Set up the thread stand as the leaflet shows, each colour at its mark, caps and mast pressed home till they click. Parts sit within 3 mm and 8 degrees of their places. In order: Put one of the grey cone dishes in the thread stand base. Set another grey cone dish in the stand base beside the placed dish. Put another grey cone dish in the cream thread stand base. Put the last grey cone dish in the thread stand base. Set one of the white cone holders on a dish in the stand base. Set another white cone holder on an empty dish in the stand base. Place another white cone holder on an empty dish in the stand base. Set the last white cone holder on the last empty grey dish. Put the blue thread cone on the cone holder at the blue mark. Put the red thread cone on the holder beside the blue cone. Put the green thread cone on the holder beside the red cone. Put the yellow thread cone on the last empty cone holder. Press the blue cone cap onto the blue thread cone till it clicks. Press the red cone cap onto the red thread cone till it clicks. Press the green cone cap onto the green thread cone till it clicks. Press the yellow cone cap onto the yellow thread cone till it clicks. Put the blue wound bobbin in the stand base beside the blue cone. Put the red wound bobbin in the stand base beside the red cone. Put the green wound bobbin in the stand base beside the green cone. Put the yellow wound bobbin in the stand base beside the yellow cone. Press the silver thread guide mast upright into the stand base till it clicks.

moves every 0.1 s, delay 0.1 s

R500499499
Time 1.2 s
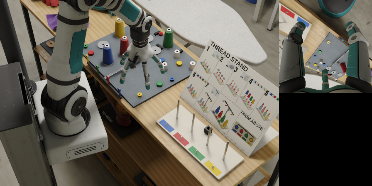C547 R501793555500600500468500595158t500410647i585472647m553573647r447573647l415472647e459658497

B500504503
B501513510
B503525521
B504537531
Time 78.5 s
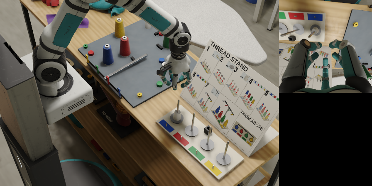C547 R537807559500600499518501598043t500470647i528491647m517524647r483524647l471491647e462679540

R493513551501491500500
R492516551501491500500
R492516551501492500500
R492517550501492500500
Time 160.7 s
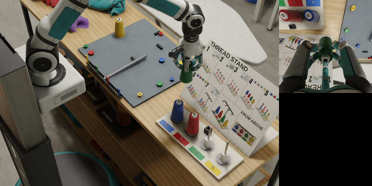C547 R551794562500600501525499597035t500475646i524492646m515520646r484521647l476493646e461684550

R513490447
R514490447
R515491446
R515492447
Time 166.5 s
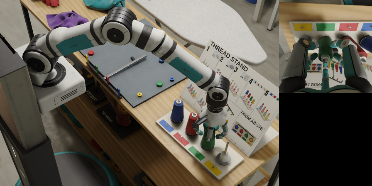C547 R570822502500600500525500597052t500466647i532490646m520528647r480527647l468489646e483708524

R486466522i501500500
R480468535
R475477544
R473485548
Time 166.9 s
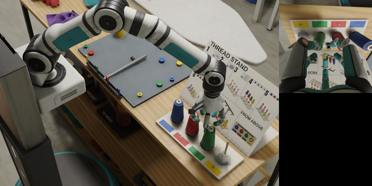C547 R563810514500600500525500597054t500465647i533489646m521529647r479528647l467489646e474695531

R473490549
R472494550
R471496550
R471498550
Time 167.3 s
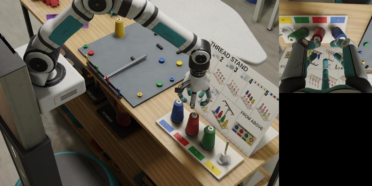C547 R553806532500600500525500597054t500465647i533489646m521529647r479528647l467489646e468688538

R472499550
R472499549
R472499549
R472500550
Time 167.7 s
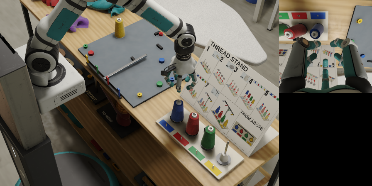C547 R541806554500600500525500597054t500465647i533489646m521529647r479528647l467489646e460682546

R472500550
R472499549
R473499549
R473500549
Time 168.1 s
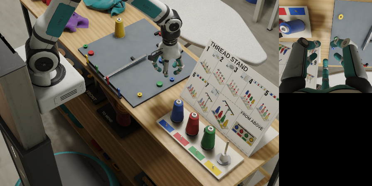C547 R529806575500600500525500597054t500465647i533489646m521529647r479528647l467489646e453679553

R472500549
R472499549
R473499549
R473500549
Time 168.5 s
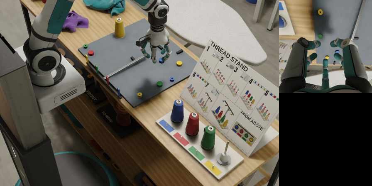C547 R518806597500600500525500597054t500465647i533489646m521529647r479528647l467489646e448678561

R472500549
R472500549
R473499549
R473499548
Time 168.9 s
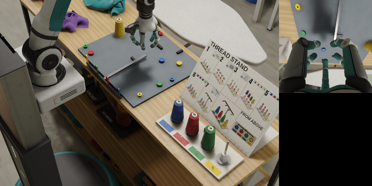C547 R504807621500600500525500597054t500465647i533489646m521529647r479528647l467489646e444679571

R473499548
R473500548
R473500549
R473501549
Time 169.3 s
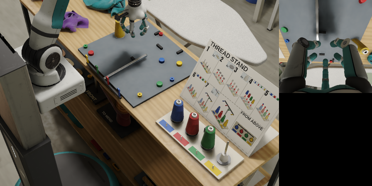C547 R494807640500600500525500597054t500465647i533489646m521529647r479528647l467489646e442681578

R473502549
R473504548
R474506546
R477509541
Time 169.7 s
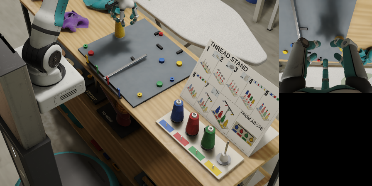C547 R482808661500600500525500597054t500465647i533489646m521529647r479528647l467489646e439687589

R481512534
R487512521
R494510509
R498506502
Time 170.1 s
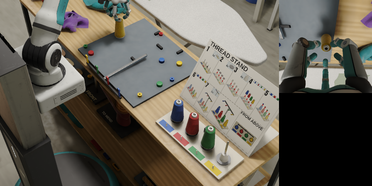C547 R474813676500600500525500597054t500465647i533489646m521529647r479528647l467489646e438694599

hold
R500499499500499500500
hold
R500499498
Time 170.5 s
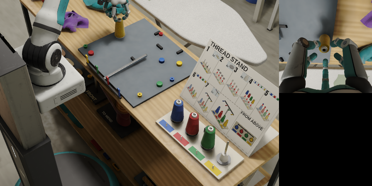C547 R474815677500600500525500597054t500465647i533489646m521529647r479528647l467489646e438695600

hold
hold
R501499498
R501499497
R501499497
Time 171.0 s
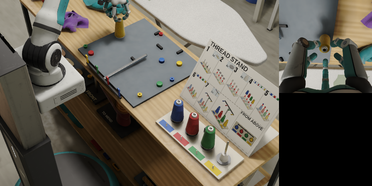C547 R474815677500600500524500597054t500465647i533489646m521529647r479528647l467489646e438695600

hold
hold
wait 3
R501506499
R502514499
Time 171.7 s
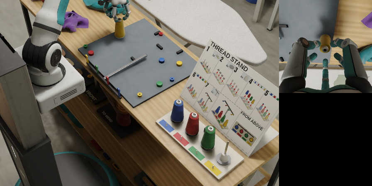C547 R474815677500600500525500597054t500465647i533489646m521529647r479528647l467489646e438695600

R502521499
R501523499
R500519499
R499512498
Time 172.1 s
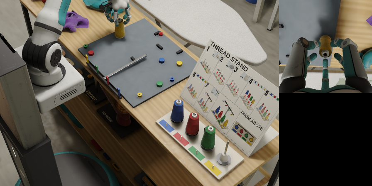C547 R475823677500600500525500597054t500465647i533489646m521529647r479528647l467489646e440699603

R499505498
hold
R500499499
Rt500504500i497501500m498497500r502497500l503501500
Rt500507500i494502500m496494500r504494500l506502500
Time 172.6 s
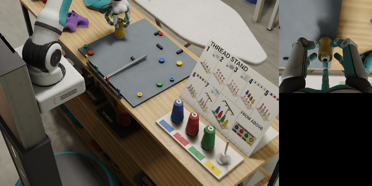C547 R475827677500600500525500597054t500465647i533489646m521529647r479528647l467489646e441701604

Rt500510500i491503500m494492500r506492500l509503500
Rt500511500i489503500m493491500r507491500l511504500
Rt500502499i497501499m498497499r502497499l503501499
Rt500505497i493502496m496494496r505493495l506502496
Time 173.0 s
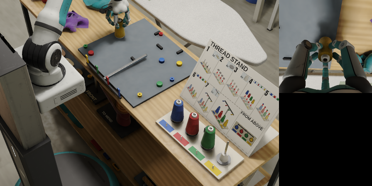C547 R475827677500600500525500597038t500474647i526492647m516522647r484522647l474491647e441701604

Rt500509494i486504492m492489492r509487491l513504492
Rt500512494i483506491m490487491r511485490l516505492
Ri484506492m491488493r510486492l515504493
Ri485506492
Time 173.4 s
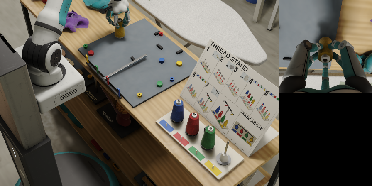C547 R475827677500600500525500597034t500475646i525492646m514520645r484521646l476492645e441701604

Rl514504493
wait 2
R500490498
R502482495
R508477483
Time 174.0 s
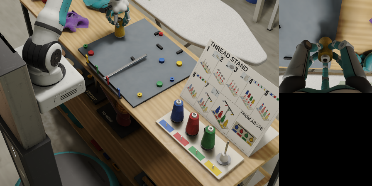C547 R475825677500600500524500597034t500475646i525492646m514520645r484521646l476492645e440700604

R516478470
R522481459
R525485453
R526489451
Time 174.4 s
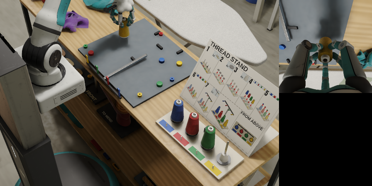C547 R484816661500600500525500597034t500475646i525492646m514520645r484521646l476492645e442690592

R526491450
R526492450
R526493450m492489493l515503493
R526494450
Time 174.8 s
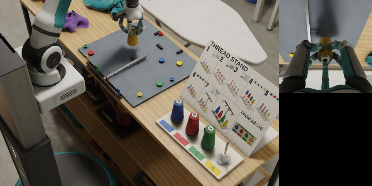C547 R494813643500600500524500597034t500475646i525492646m514520645r484521646l476492645e444685583

R527494450
R527495450
R526496450
R526497450
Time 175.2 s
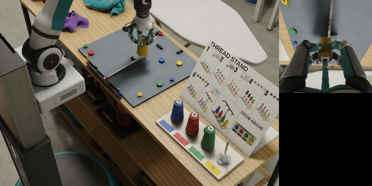C547 R505812622500600500524500597034t500475646i525492646m514520645r484521646l476492645e447681573

R527497450
R526499450
R526502451
R523506456
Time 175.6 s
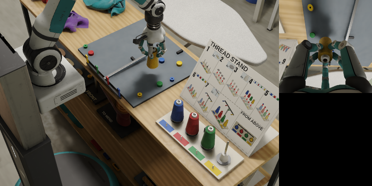C547 R518812598500600500524500597034t500475646i525492645m514520645r484521646l476492645e452680563

R519508464
R512509477
R506509488
R501506495
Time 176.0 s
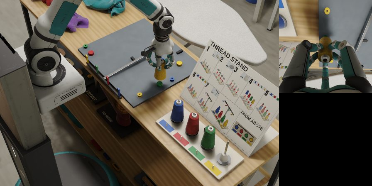C547 R524815588500600500524500597034t500475646i525492645m514520645r484521646l476492645e456682560

hold
hold
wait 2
Ri485506492m492490494r511487492l515502493
R499499500
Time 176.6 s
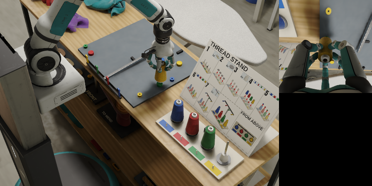C547 R524816587500600500525500597034t500475646i525492645m514520645r484521646l476492645e457682560

R499499501
hold
hold
hold
B500495500
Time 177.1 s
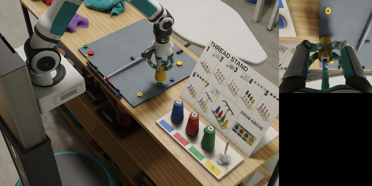C547 R524816588500600500525500597034t500475646i525492645m514520645r484521646l476491645e457682560

B500483500
B500469500
B500462500
Rm493489494 B500465500
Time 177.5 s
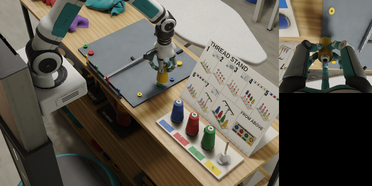C547 R529816581500600500524500597034t500475646i525492645m514520645r484521646l476491645e463683551

B500479500
hold
hold
hold
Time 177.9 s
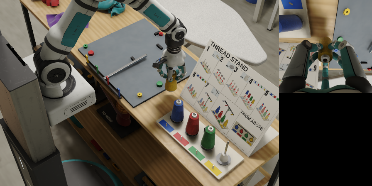C547 R535817573500600500525500597034t500475646i525492645m514520645r484521646l476492645e467682547

hold
hold
hold
hold
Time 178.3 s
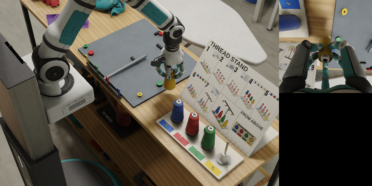C547 R534816575500600500525500597034t500475646i525492645m514520645r484521646l476492645e466682547

hold
R500491497
R503482492
R510473480t500512494m493490495
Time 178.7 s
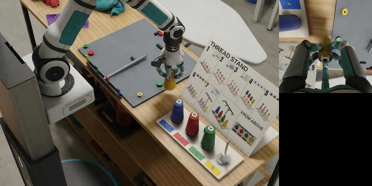C547 R534815574500600500525500597034t500475646i525492645m514520645r484521646l476492645e466682547

R517470467
R522471458
R524476455
R524480453
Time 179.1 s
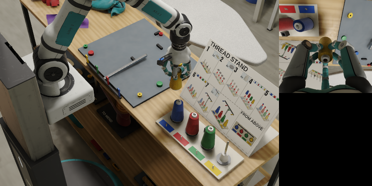C547 R541804562500600500524500597035t500475646i525492645m515520646r484521646l476492645e463679540

R525482452
R525484451
R526486451
R526487452
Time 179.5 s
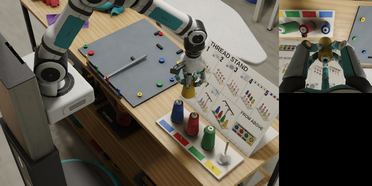C547 R553796540500600500524500597035t500475646i525492645m515520646r484521646l476492645e467681531

R526487452
R525488451500501500500
R525489450
R525490450
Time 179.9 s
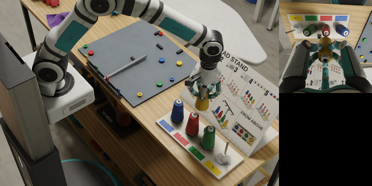C547 R563791522500600500525500597035t500475645i525492645m515520646r484521646l476492645e472684526

R526492451
R526494451
R525497452
R522502457
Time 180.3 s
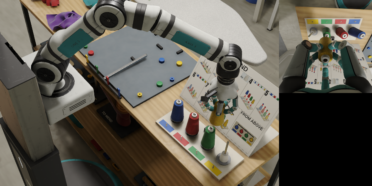C547 R575788500499600501525500597035t500475645i525492645m515520646r484521646l476492645e481692517

R518507465
R511509478
R504509490
R500505498
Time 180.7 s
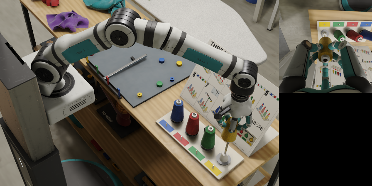C547 R584792485499600501525500597035t500475645i525492645m515520646r484521646l476492645e489703510

hold
hold
hold
Ri484506492m494489495r512487492l514503494
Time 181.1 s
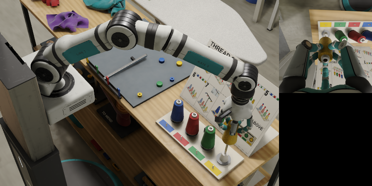C547 R584793484500600500525500597035t500475645i525492645m515520646r484521646l476492645e489703510

hold
R498498501
hold
hold
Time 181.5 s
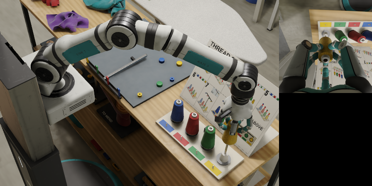C547 R584793485500600500525500597035t500475645i525492646m515520646r485521646l476492645e489703510

R498498500
Rm492489494l514501494
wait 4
R498502501
R498507502
R498510502
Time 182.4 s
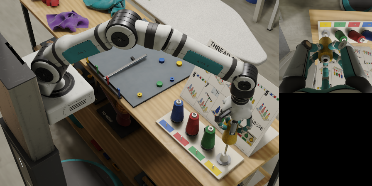C547 R584793485500600500525500597035t500475645i525492646m515520646r485521646l476492645e489703510

R498513501
R498523500
R499534500
R499539500
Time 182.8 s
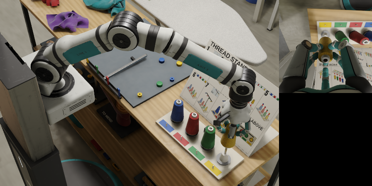C547 R583800485500600500525500597035t500475645i525492646m515520646r485521646l476492645e490705510

R499538500i484507491r511486491
R498537500
R498536500
R498525500
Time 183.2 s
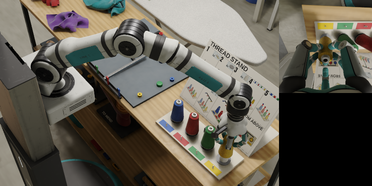C547 R584817485499600500525500597035t500475645i525492645m515520646r485521646l476492645e494711509

R498511501
R498502501
hold
hold
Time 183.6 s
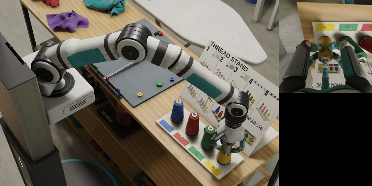C547 R583825485500600500525500597035t500475645i525492645m515520646r485521646l476492645e496714508

Rt500508496i488505494m494492496r508489494l511501496
Rt500503499i496502498m498497499r503496498l504500499
R499499500t500499500i501500500m501500500r500501500l499500500
Rm501501500
Rt500499500r500501500
Ri501500500m500501500l499499500
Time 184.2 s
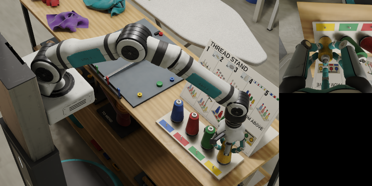C547 R583825485500600500525500597038t500473646i527492646m516521646r484522646l474492646e496715508

Rt500497500i503499500m501502500r498502500l497499500
Rt500496500i504499500m502503500r498503500l496498500
Ri503499500l498499500
Rt500498500m502503500l498499500
Rt500498500m502502500r499501500
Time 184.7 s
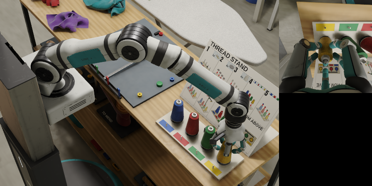C547 R583825485500600500525500597045t500470646i530491646m517524646r482525646l471490646e496715508

Rr499501500l498500500
Rt500499501i501500501l498500501
Rt500499501
Rm500501500
R499497500
R498490500
R497481502
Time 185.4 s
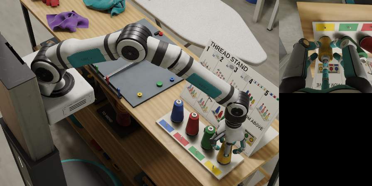C547 R583825485500600500525500597049t500467647i531490647m519526646r481526646l468490647e496715508

R494470508
R489463517t500502500i498500500m500499500r501499500l502500500
R482466530t500505500i495501500m498496500r503496500l505501500
R476476540
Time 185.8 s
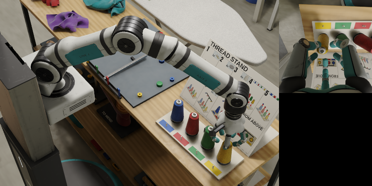C547 R581814488500600500525500597049t500467647i531490647m519527646r481526646l469490647e492707511

R474487546t500501499i498501499m499500500r501500500l501500499
R473494548t500505498i493502497m496496498r504495498l506502497
R474499549t500501500i499500500m499499500r501499500l501500500
R474502550
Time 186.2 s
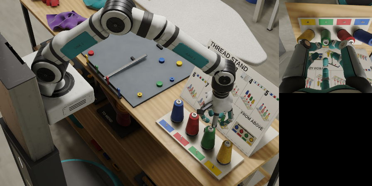C547 R570807510500600500525500597039t500473646i525492645m516523646r484522646l474491645e481692522

R474505550t500498501r499501501
R475507549
R476508549i501500500
R477508550
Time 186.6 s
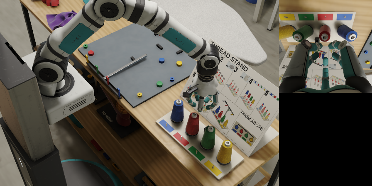C547 R559810531500600500525500597040t500472647i526491647m516523646r484522646l473491647e476687531

R478507551
R479507550
R479508550
R479508551
